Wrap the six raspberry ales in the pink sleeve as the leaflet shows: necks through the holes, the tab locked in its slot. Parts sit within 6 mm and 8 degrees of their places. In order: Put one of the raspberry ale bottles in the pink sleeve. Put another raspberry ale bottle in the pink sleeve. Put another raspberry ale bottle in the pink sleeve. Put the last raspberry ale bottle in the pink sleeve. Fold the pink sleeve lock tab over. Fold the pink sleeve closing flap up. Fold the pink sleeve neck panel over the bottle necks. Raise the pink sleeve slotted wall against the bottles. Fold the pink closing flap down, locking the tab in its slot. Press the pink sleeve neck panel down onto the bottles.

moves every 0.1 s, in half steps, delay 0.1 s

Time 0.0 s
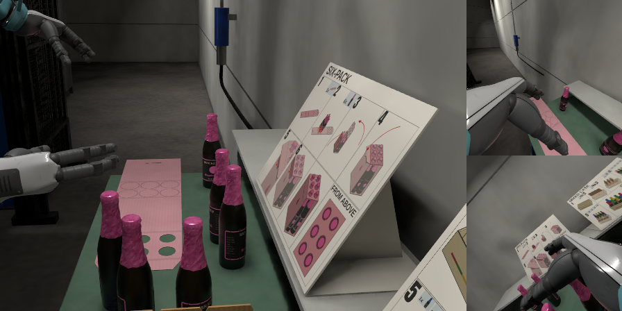C519 R443554410534504594594490466096t515488623i521606624m504606625e339539349 L412534516567573491487500401096t515512623i521394624m504394625e383456547

hold
L500502500
R500498500e500504497 L500508500e506518509
Re500508494 L500514500e508534514
Re499512493 L501518501e510540516
R500498500e499514490 L500524500e510544513
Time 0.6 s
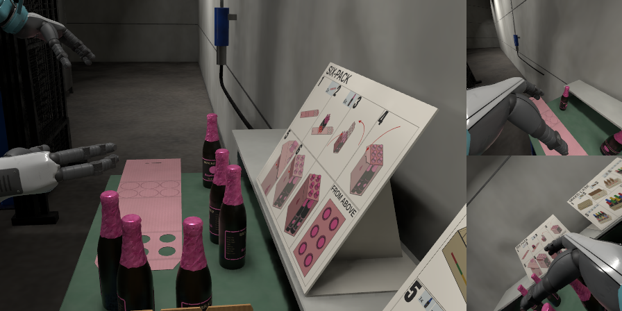C519 R443554410534504594594490467096t515488623i521606624m504606625e339540349 L412536516567574491487500401096t515512623i521394624m504394625e384459549

Re500516489 L500530500e511550511
Re500520489 L500534500e511554511
Re500522489 L501538499e511556511
Re502524487 L501540499e513560510
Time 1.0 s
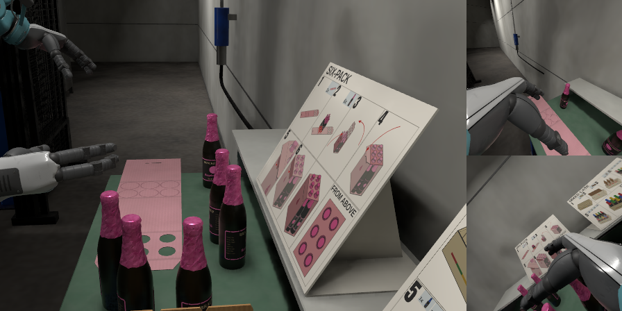C519 R443554410534505594594490466096t515488623i521606624m504606625e339545346 L412543516567574491487500401096t515512623i521394624m504394625e387473552

Re502524487 L500542500e513560510
Re502524487 L500542500e514560509
Re503524489 L500540500e514560509
Re503522489 L500540500e514560509
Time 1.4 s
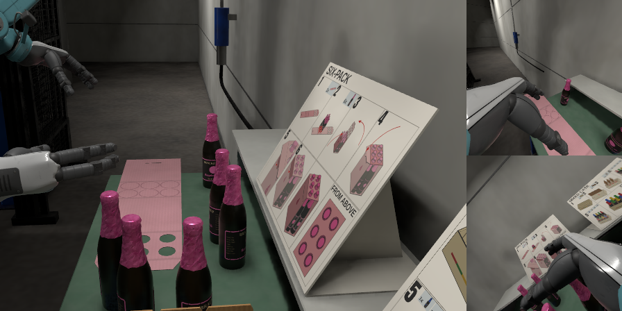C519 R443554410534505594594490466096t515488623i521606624m504606625e339549344 L412551516567574491487500401096t515512623i521394624m504394625e389483553

Re503520489 L500538500e513558507
R500500500e504518490 L500534500e514552506
Re503518492 L500532500e511548506
R500502500e503514494 L500526500e510538502
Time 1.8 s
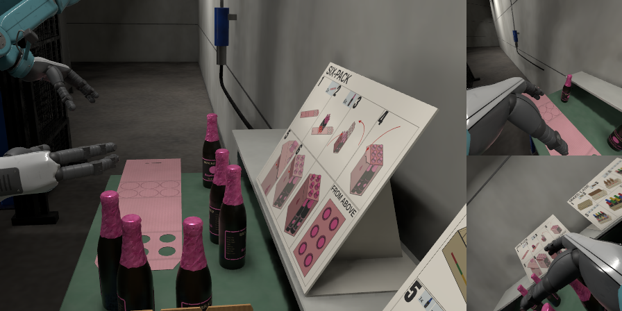C519 R443554410534505594594490466096t515488623i521606624m504606625e340553342 L412559516567574491487500401096t515512623i521394624m504394625e392496555

Re501512496 L500520500e507524499
L501514499
R500502500 L501508499
hold
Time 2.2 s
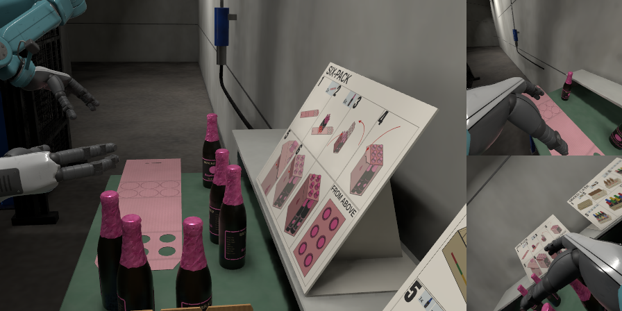C519 R443554410534504594594490466096t515488623i521606624m504606625e340556340 L412564516567573491487500401096t515512623i521394624m504394625e394502555

hold
hold
L500502500
L497506500499498504500
L493512501494494508500
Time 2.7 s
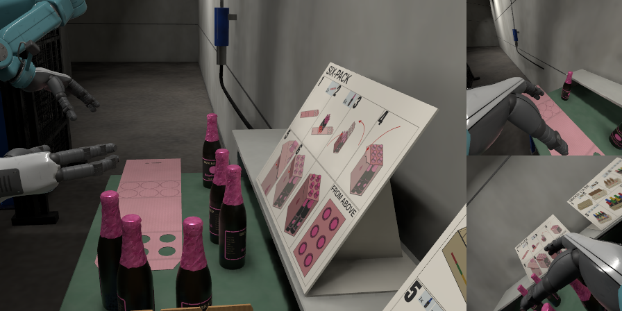C519 R443554410534504594594490466096t515488623i521606624m504606625e340556341 L412565516566574491488499401096t515512623i521394624m504394625e394502555

L489520503490490513500
Re500502500 L483528503486486520500e496510516
L477534500481482524500e497510520
L470536498476478529500e491514525
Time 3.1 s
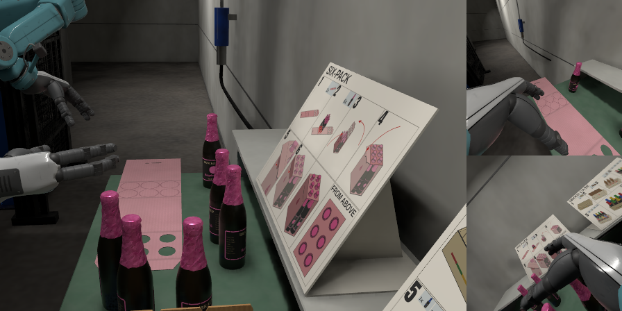C519 R443554410534504594594490466096t515488623i521606624m504606625e340556341 L409570516559580490497490401096t515512623i521394624m504394625e394504557

L463540494471474536500e490522535
L453540487464468541500e487528538
L448536478460462545500e484528541
L445526467454456548500e480530542
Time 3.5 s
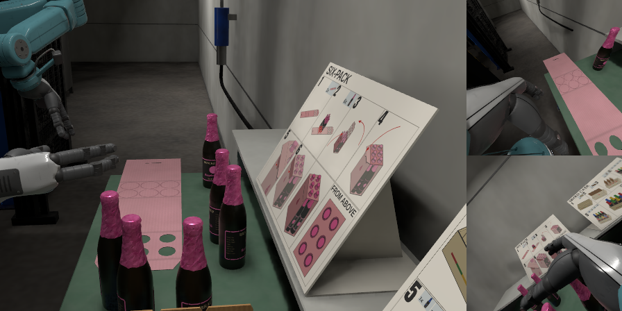C519 R443554410534504594594490467096t515488623i521606624m504606625e340556340 L399578513538590480524470408096t515512623i521394624m504394625e392508564

L444514454450450549500e477528545
L448498444444444552500e471532548
L460478433440438553500e465534553
L477456428436430554500e460536553
